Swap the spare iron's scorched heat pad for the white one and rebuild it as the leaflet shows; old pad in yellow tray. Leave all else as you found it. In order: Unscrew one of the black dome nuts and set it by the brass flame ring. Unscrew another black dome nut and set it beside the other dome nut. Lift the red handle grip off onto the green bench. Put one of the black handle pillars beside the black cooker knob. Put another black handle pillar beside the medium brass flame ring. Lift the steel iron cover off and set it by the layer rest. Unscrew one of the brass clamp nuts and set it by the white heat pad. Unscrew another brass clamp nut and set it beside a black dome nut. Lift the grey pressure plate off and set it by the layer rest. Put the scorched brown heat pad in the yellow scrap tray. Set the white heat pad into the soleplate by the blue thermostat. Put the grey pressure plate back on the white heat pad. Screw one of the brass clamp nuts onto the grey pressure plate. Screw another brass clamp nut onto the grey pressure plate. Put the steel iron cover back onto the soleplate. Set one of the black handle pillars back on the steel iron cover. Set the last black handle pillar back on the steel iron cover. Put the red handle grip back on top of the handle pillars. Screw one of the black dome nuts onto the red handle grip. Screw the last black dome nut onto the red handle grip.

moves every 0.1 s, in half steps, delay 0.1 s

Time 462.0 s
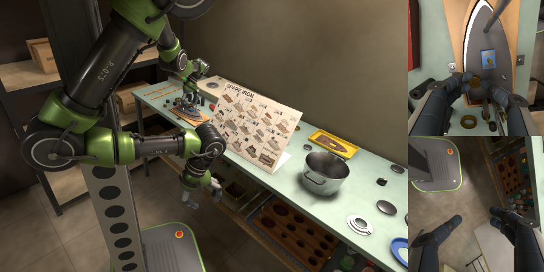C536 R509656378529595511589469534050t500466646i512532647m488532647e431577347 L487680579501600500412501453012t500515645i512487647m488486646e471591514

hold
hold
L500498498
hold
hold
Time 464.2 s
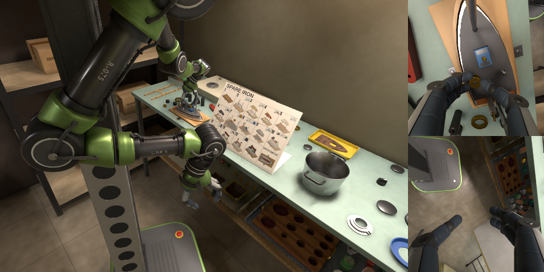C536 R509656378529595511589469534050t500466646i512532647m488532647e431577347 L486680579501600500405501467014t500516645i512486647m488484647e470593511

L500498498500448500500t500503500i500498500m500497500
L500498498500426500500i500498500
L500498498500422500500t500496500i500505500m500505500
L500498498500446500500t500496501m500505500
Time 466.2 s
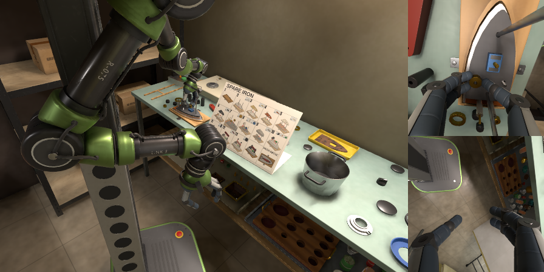C536 R509656378529595511589469534050t500466646i512532647m488532647e431577347 L487680579501600501431501428016t500518646i512485647m488485648e471590517

L498498496500506500500t500493497i500506498m500506497
L498498498500530500500t500489496i500510497m500509496
L498498498500554500500t500488495i500512496m500512495
L498498498500572500500
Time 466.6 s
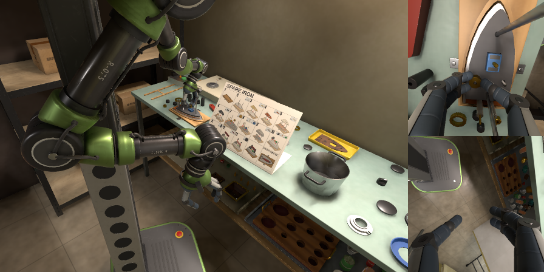C536 R509656378529595511589469534050t500466646i512532647m488532647e431577347 L487680579501600501425501434013t500516644i512487646m488485647e471590516

L498498498500574500500t500493497i500507497m500507497
L498496498500554500500t500498499i500502499m500502499
L498496498502524500500t500501500i500499500m500499500
L498498498502482500500t500502500i500497500m500497500
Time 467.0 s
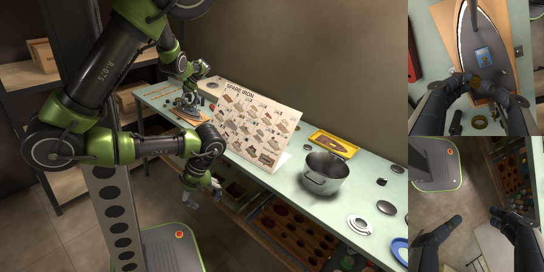C536 R509656378529595511589469534050t500466646i512532647m488532647e431577347 L487680579501600500405501468014t500517644i512486647m488484647e470593511

L500498498502448500500t500503500
L500498498500426500500i500498500m500498500
L500498498500422500500t500498501i500505500m500501500
L500498498498446500500i500505500m500501500
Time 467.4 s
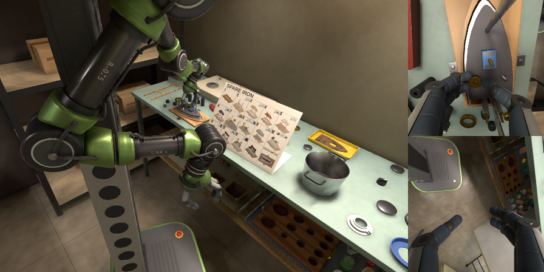C536 R509656378529595511589469534050t500466646i512532647m488532647e431577347 L487680579501600501419502441019t500519644i512484647m488482647e471591514

Li500501500m500501500
Lt500499499i500502499m500502499
L498498498500504500500t500494497i500506497m500506498
L498498498500528500500t500489495i500511496m500509497
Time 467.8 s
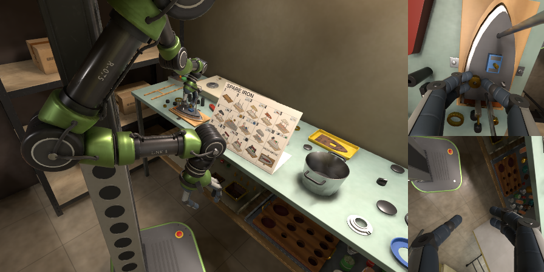C536 R509656378529595511589469534050t500466646i512532647m488532647e431577347 L487680579501600501430501428015t500517645i512486647m488484646e471590517

L498498500500554500500
L498498500500572500500t500493497i500508497m500506498
L498496500502574500500t500495498i500505498m500504499
L498496498502554500500t500498500i500502500m500501500
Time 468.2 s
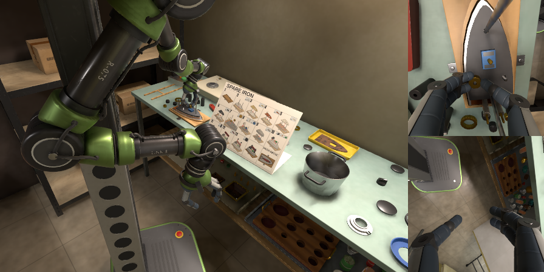C536 R509656378529595511589469534050t500466646i512532647m488532647e431577347 L487681579501600500409501458013t500516644i512488646m488485646e471592512

L498498498502524500500t500501500i500499500m500499500
L500498498500482500500t500502500i500498500m500497500
L500498498500448500500
L500498498500426500500
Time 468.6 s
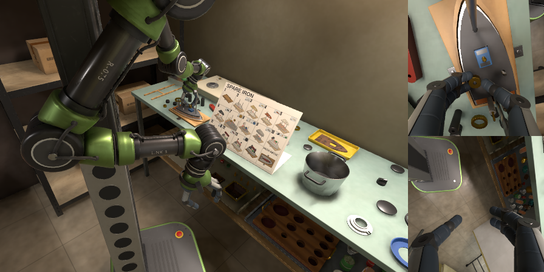C536 R509656378529595511589469534050t500466646i512532647m488532647e431577347 L487680579501600501410501457017t500518644i512486647m488483646e471592512

L500498498500422502500t500498501m500504500
L500498498500444500500
Lt500497501m500501500
Lt500499499i500502499m500501499
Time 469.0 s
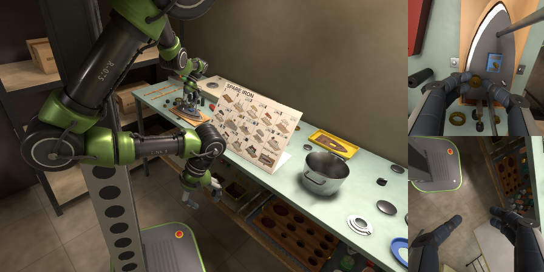C536 R509656378529595511589469534050t500466646i512532647m488532647e431577347 L487680579501600501430501429016t500518645i512485647m488484647e471590516

L498498496500506500500t500494497i500506498m500505498
L498498498500530500500t500489495i500510497m500510497
L498498498500554500500t500492497i500507498m500507498
L498498498500572500500i500507498
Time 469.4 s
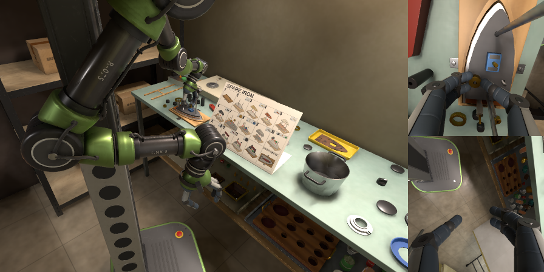C536 R509656378529595511589469534050t500466646i512532647m488532647e431577347 L487680579501600501421501438013t500516644i512486646m488485646e471591515

L498498498500574500500
L498498498500554502500
hold
Lt500492497i500508497m500507497
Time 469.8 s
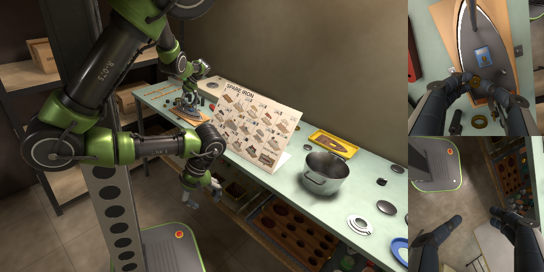C536 R509656378529595511589469534050t500466646i512532647m488532647e431577347 L486680579501600500405501468013t500516644i512486646m488485646e470593511

L500498498500502500500t500490496i500509496m500508497
Lt500493498i500507498m500506498
hold
hold
Lt500496499i500503499m500503499
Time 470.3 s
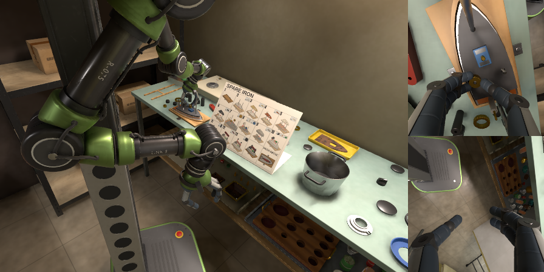C536 R509656378529595511589469534050t500466646i512532647m488532647e431577347 L486680579501600500405501469013t500516645i512487646m488485646e470593511

L500498498500496500500t500500499i500500499m500501500
L500498496500472500500t500501500i500499500m500499500
L500498496500446500500t500502500i500498500m500498500
L500498496500426500500t500501500
L498498498500424500500t500502501i500504500
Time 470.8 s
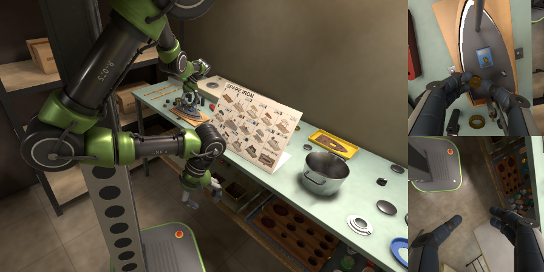C536 R509656378529595511589469534050t500466646i512532647m488532647e431577347 L487680579501600500413501451016t500518645i512485646m488483646e471591514

L500498498500446500500
Li500499500
L498498498t500495499i500503499m500504499
L498498498500504500500t500490496i500506497m500508498
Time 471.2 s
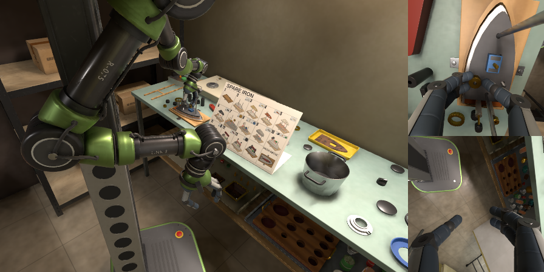C536 R509656378529595511589469534050t500466646i512532647m488532647e431577347 L487680578501600501430501428018t500519646i512487647m488483646e471590517

L498498500500528500500t500486494i500511496m500511496
L498498500500554500500t500492497i500507497m500507498
L498498500500572500500m500507498
L498498500502576500500t500495499i500504499m500505499
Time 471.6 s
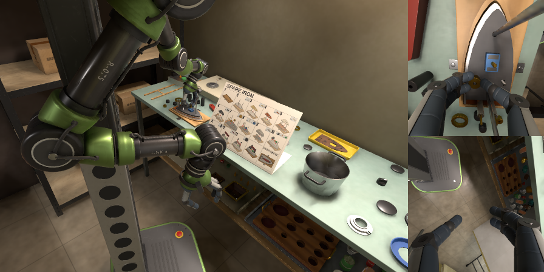C536 R509656378529595511589469534050t500466646i512532647m488532647e431577347 L487680578501600500418501443013t500516644i512488646m488484646e471591514

L498498500502554500500t500498499i500502499m500502499
L498498500500524500500t500500499i500499500m500499500
L500498500500482500500t500502500i500498500m500498500
L500498498500448500500
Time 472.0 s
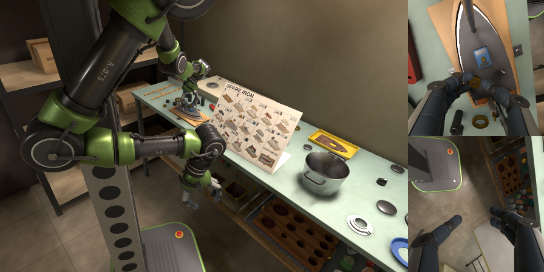C536 R509656378529595511589469534050t500466646i512532647m488532647e431577347 L486680579501600500405501468015t500517644i512487646m488483646e470593511

L500498498500426500500t500501500
L498498498500422500500t500502501m500504500
L498498498500444500500i500499500
Lm500499500
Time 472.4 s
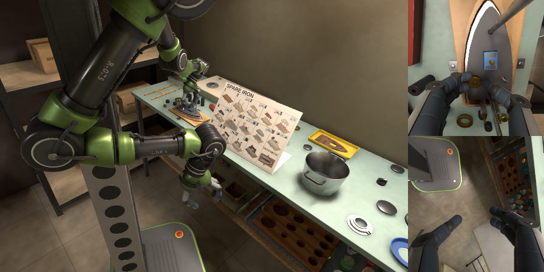C536 R509656378529595511589469534050t500466646i512532647m488532647e431577347 L487680579501600501426501433018t500519645i512485646m488483647e470590516

Lt500496499i500503499m500502499
L500498496500506500500t500490496i500508497m500506497
L500498498500530500500t500487494i500511496m500510496
L500498498500554500500t500490496
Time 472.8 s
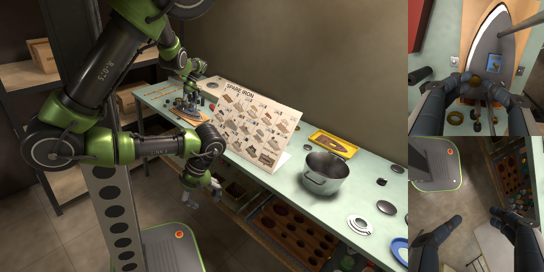C536 R509656378529595511589469534050t500466646i512532647m488532647e431577347 L487680579501600501430501429013t500516644i512486646m488485646e471590516

L498498498500572500500t500490497i500510497m500509497
L498498498500574500500t500493498i500507498m500506498
L498498498500554500500t500498499i500502499m500502499
L500498498500524500500t500501500i500499500m500499500
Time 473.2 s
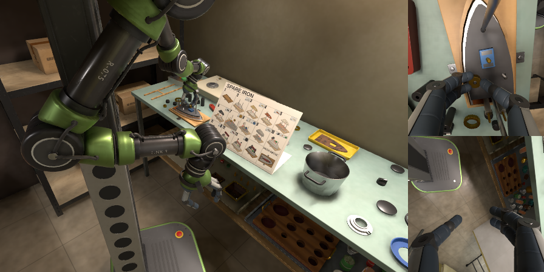C536 R509656378529595511589469534050t500466646i512532647m488532647e431577347 L486680579501600500407501462012t500515644i512487646m488486646e470593511

L500498498500482500500i500499500m500499500
L500498496500448500500
L500498498500426500500
L500498498500424500500t500501501
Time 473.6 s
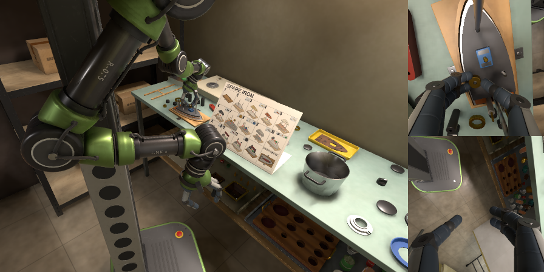C536 R509656378529595511589469534050t500466646i512532647m488532647e431577347 L487680579501600500413501452015t500517644i512486646m488484646e471591514

L500498498500446500500t500496499i500504499m500504499
L500498498500472500500t500491497i500508498m500508498
Lt500492497i500506498m500506498
L498498498500504500500i500506498m500506498
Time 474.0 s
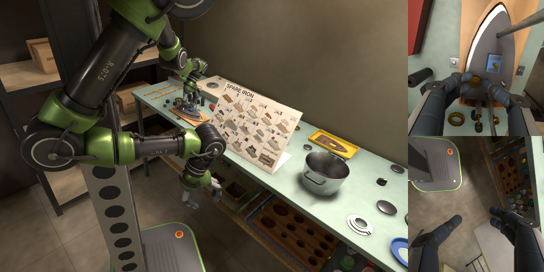C536 R509656378529595511589469534050t500466646i512532647m488532647e431577347 L487680578501600501431501428014t500516644i512487646m488484646e470590517

L498498498500528500500m500506498
L498498500500554500500
L498498500500572500500
L498498500500576500500t500495499i500504499m500504499
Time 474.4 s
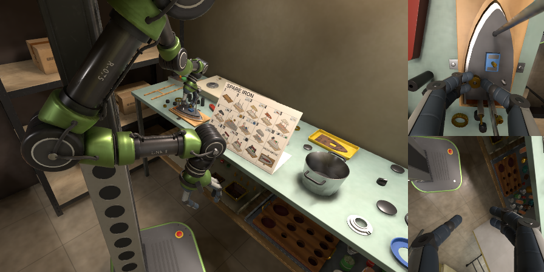C536 R509656378529595511589469534050t500466646i512532647m488532647e431577347 L487680579501600500422501438013t500516644i512487646m488485646e471591515

L498498498502554500500t500498500i500501500m500501500
L500498498502524500500t500501500i500499500m500499500
L500498498502482500500t500502500i500499500m500498500
L500500498500448500500
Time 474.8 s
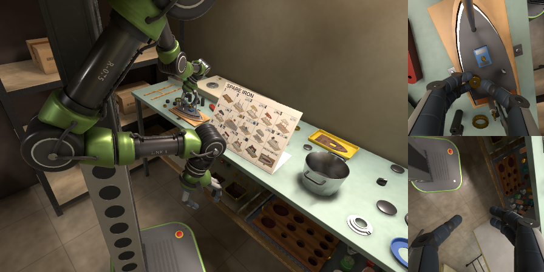C536 R509656378529595511589469534050t500466646i512532647m488532647e431577347 L487680579501600501405501468015t500517645i512486646m488484646e470593511

L500498498500426500500
L500498498500422500500t500501500
L500498498498444500500t500497499i500503499m500502499
L498498498498472500500t500494498i500506498m500505499
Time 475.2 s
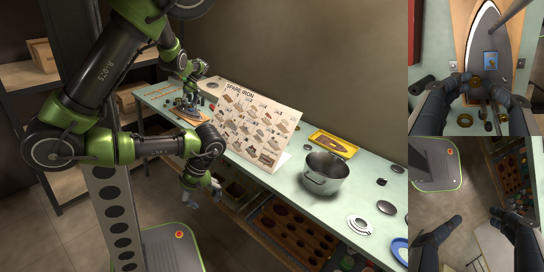C536 R509656378529595511589469534050t500466646i512532647m488532647e431577347 L487680579501600501426502433018t500519644i512485646m488483646e471590516

Lt500493498m500506499
L498498498500506500500t500496499i500504499m500504499
L498498498500530500500t500496499i500505498m500505499
L498498498500554500500t500495498i500507498m500506498
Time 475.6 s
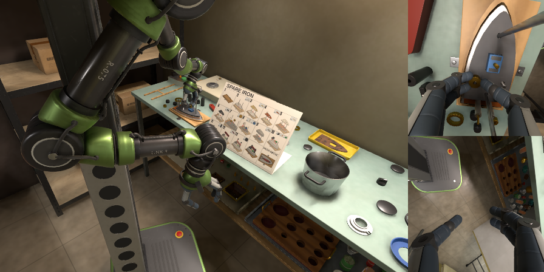C536 R509656378529595511589469534050t500466646i512532647m488532647e431577347 L487680579501600501430501429014t500516644i512486646m488484646e471590516

L498498498500572500500t500494498
L498498498502574500500t500495498i500505498m500505498
L498498498502554500500t500499500i500501500m500501500
L498498498502524500500t500501500i500499500m500499500
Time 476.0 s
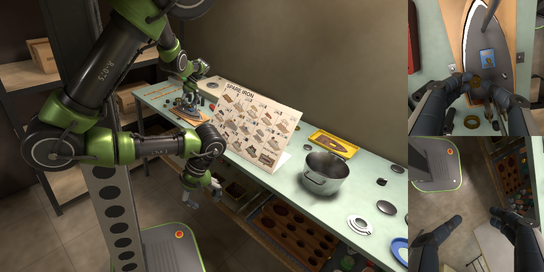C536 R509656378529595511589469534050t500466646i512532647m488532647e431577347 L487680579501600500407501462013t500516644i512487646m488485646e470593511

L500498498500482500500t500502500i500498500m500498500
L500498498500448500500t500501500m500499500
L500498498500426500500
L500498498500422502500t500499501i500503500m500499500
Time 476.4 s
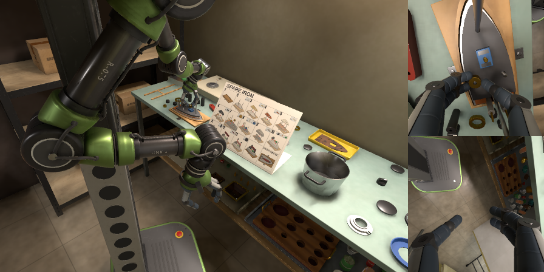C536 R509656378529595511589469534050t500466646i512532647m488532647e431577347 L487680579501600501413502452017t500518644i512485646m488482646e471591514

L500498498500446500500t500498501i500504500
Li500499500
Lt500499500i500500499m500501500
L498498498500504500500t500494498i500505498m500506499
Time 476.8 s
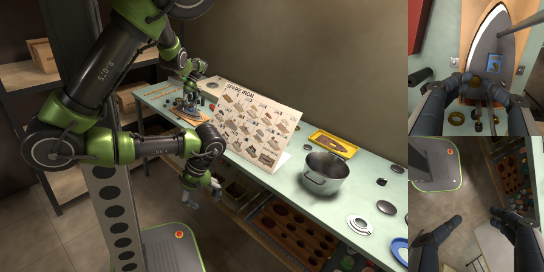C536 R509656378529595511589469534050t500466646i512532647m488532647e431577347 L487680579501600501431501428017t500517645i512486646m488482646e470590516

L498498498500528500500t500490496i500509497m500509498
L498498500500554500500
L498498500500572500500t500492497i500508498
L498498500500574500500
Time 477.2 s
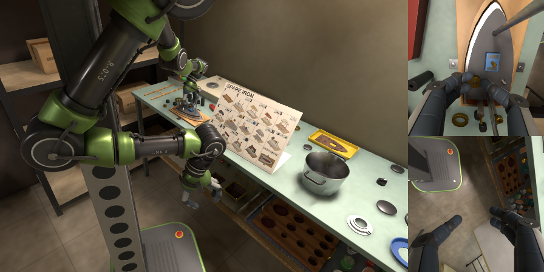C536 R509656378529595511589469534050t500466646i512532647m488532647e431577347 L487680579501600501418501443012t500516644i512487646m488485646e471592513

L500498498500554502500
hold
hold
hold
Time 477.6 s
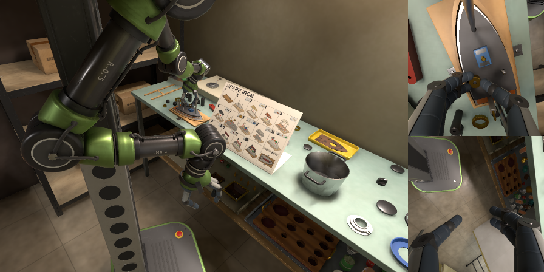C536 R509656378529595511589469534050t500466646i512532647m488532647e431577347 L486680579501600500405501469012t500516644i512487646m488485646e470593511

Lt500492497i500508497m500506498
Lt500490496i500509496m500507497
Lt500489496i500510496m500508497
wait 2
Lt500494498i500505499m500504499
L500498498500498498500t500501500i500501500m500501500
L500498498500474498500t500502500i500499500m500498500
L500498498500446500500t500502500i500498500m500497500
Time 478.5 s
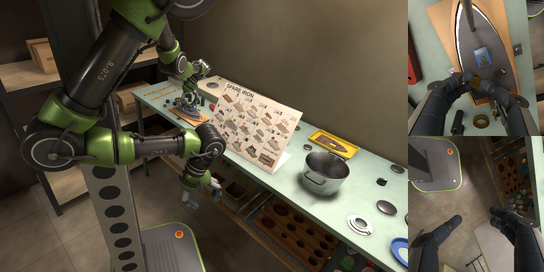C536 R509656378529595511589469534050t500466646i512532647m488532647e431577347 L487680579501600500405501468013t500517645i512487646m488485646e470593511

L500498498500426500500
L498498498500424500500i500501500m500501500
L498498498500446500500t500495499i500505499m500504499
Lt500491497i500508497m500508498
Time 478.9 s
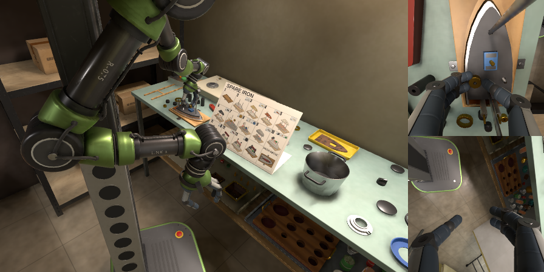C536 R509656378529595511589469534050t500466646i512532647m488532647e431577347 L487680578501600501423501437017t500518645i512485646m488483646e471591515

Lt500491497i500508497m500508498
L498498498500504500500t500491496i500509496m500509497
L498498498500528500500t500493497i500508497m500507497
L498498498500554500500t500492497i500509497m500508497
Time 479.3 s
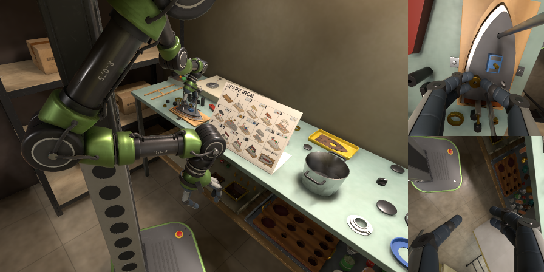C536 R509656378529595511589469534050t500466646i512532647m488532647e431577347 L487680579501600501430501429013t500516644i512487646m488484646e471590516

L498498500500572500500t500491496i500510496m500509497
L498498500500576500500t500494498i500506498m500505498
L498498500500556500500t500498499i500502499m500502499
L498498498500524500500t500501500i500499500m500499500
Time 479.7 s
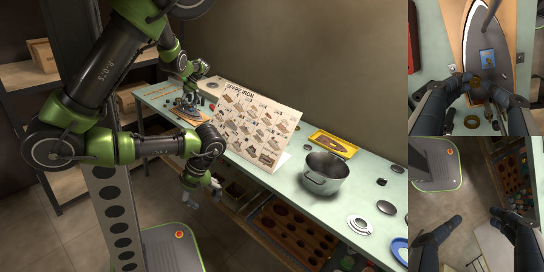C536 R509656378529595511589469534050t500466646i512532647m488532647e431577347 L487680579501600500407501462013t500516644i512487646m488485646e470593511

L498498498502482500500t500502500i500498500m500498500
L500498498502448500500
L500498498500426500500
L500498498500422500500t500499501m500499500
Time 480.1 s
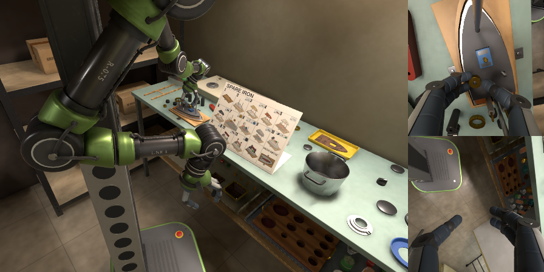C536 R509656378529595511589469534050t500466646i512532647m488532647e431577347 L487680579501600501412502452017t500518644i512485646m488482646e471592514

L500498498498444500500t500498501
hold
Lt500501500
L498498498500506500500t500498499i500503499m500502500
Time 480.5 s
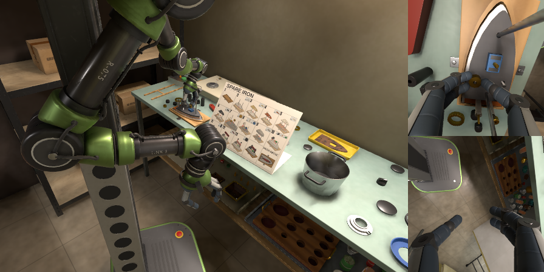C536 R509656378529595511589469534050t500466646i512532647m488532647e431577347 L487680579501600501431501428017t500517645i512485646m488482646e470590517

L498498498500530500500t500496498i500505498m500504499
L498498498502554500500
L500498498500572500500t500496499
L498498500500574500500t500497500i500503500
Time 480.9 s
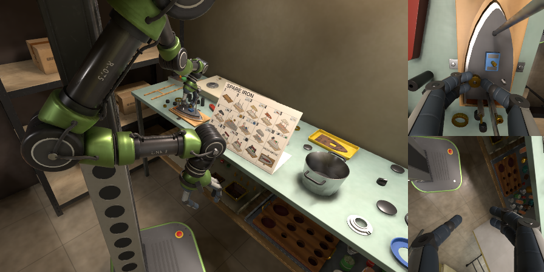C536 R509656378529595511589469534050t500466646i512532647m488532647e431577347 L487680579501600501418501443014t500516644i512486646m488484645e471592514

L500498500500554500500t500499500i500501500m500500501
L498500498502524500500t500501500i500499500m500499500
L500500498502482500500i500499500m500499500
L500500498502448500500
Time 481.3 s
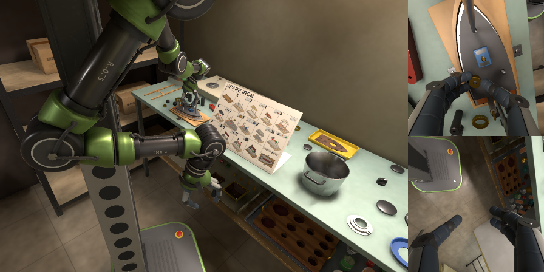C536 R509656378529595511589469534050t500466646i512532647m488532647e431577347 L486680579501600500405501468016t500517645i512485646m488483646e470593511

L500500498500426500500
L500498498500424500500t500502501i500503501m500503501
L500498498498446500500i500504501
Lm500504501
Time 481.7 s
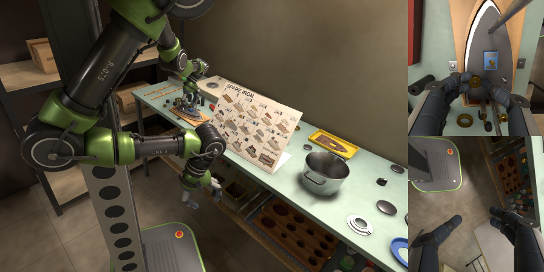C536 R509656378529595511589469534050t500466646i512532647m488532647e431577347 L487680579501600501426501433017t500518645i512485647m488483646e471590516

Li500501500m500505500
L498498498500504500500t500499500i500502499m500501500
L498498498500528500500t500494498i500506498m500505498
L498498498500554500500t500489496i500510496m500508496
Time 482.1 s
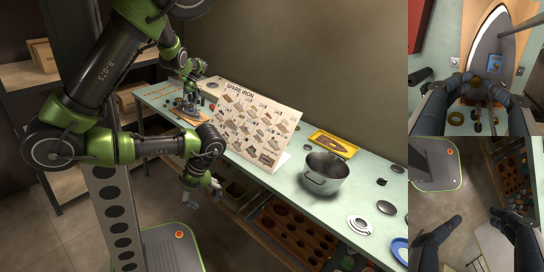C536 R509656378529595511589469534050t500466646i512532647m488532647e431577347 L487680579501600501429501429016t500519646i512487647m488485647e471590516

L498498498500572500500t500486494i500513495m500511495
L498498498500574500500t500492497i500508497m500506498
L498498498502554500500t500498500i500502500m500501500
L498498498502524500500t500502501i500499501m500498501
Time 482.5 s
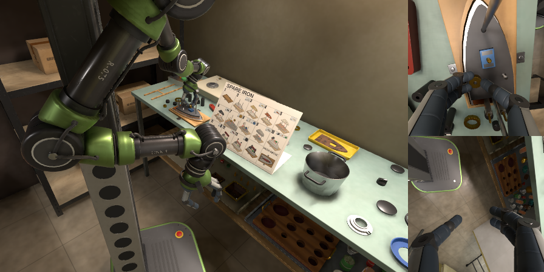C536 R509656378529595511589469534050t500466646i512532647m488532647e431577347 L487680579501600500407501462012t500516644i512488647m488487646e470593511

L498498498502482500500t500503500i500497500m500497500
L500498496500448500500t500504500i500497499m500496500
L500498496500426500500
L500498498500424500500t500497501i500502500m500501500
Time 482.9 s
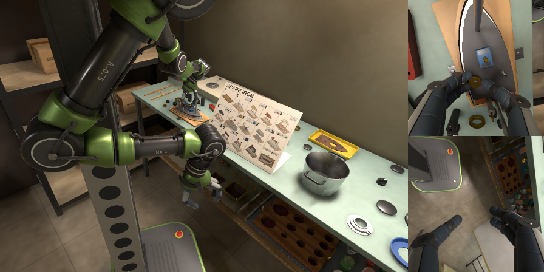C536 R509656378529595511589469534050t500466646i512532647m488532647e431577347 L487680579501600501410502457017t500519645i512485647m488484647e470592512

L500498498500446500500i500501500m500501500
Li500501500m500501500
L498498498t500499499i500502499m500501499
L498498498500504500500t500494497i500507497m500505498
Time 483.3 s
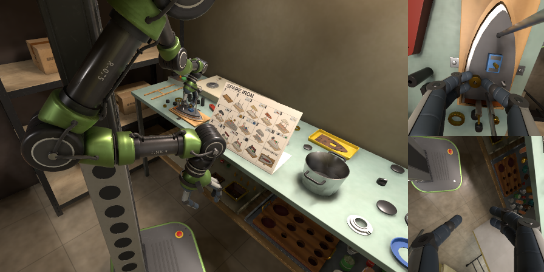C536 R509656378529595511589469534050t500466646i512532647m488532647e431577347 L487680579501600501431501428016t500518646i512485647m488483647e470590516

L498498500500528500500t500489495i500511496m500509497
L498498500500554500500t500487494i500513495m500511496
L498498500500572500500
L498498500500574500500t500492497i500506498m500506498
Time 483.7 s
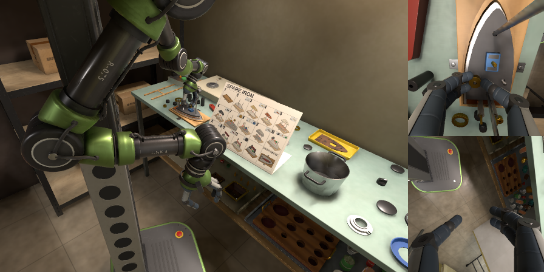C536 R509656378529595511589469534050t500466646i512532647m488532647e431577347 L487681579501600501418501443012t500516644i512487646m488486646e471592514

L500496498500554502500t500498500i500502500m500501500
L500496498500526502500t500502501i500499500m500498501
L500498498500482500500t500503500i500498499m500496500
L500500496500448500500t500503500i500498499
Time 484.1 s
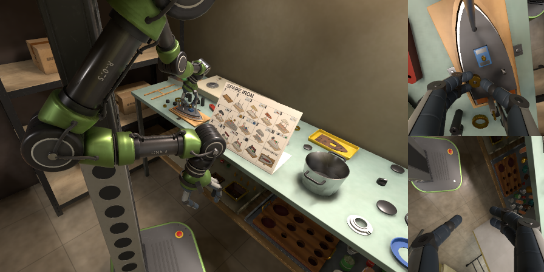C536 R509656378529595511589469534050t500466646i512532647m488532647e431577347 L486680579501600500405501468014t500516645i512486647m488485646e470593511

L500498496500426500500
L500498498500424500500t500497501i500503501m500503501
L498498498500446500500
L498498498500472500500
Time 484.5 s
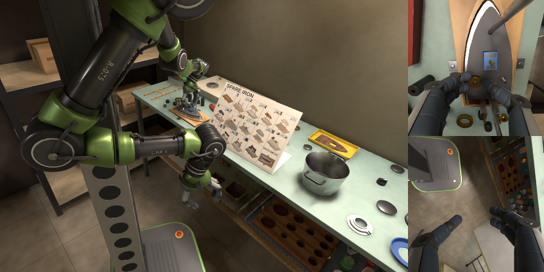C536 R509656378529595511589469534050t500466646i512532647m488532647e431577347 L487680579501600501426501433017t500518645i512485647m488483646e471590516

Lt500499500i500501500m500501500
L500500498500504500500t500494498i500506498m500505498
L498500498500528500500t500489495i500510496m500510496
L498498500500554500500t500486494i500512495m500512495
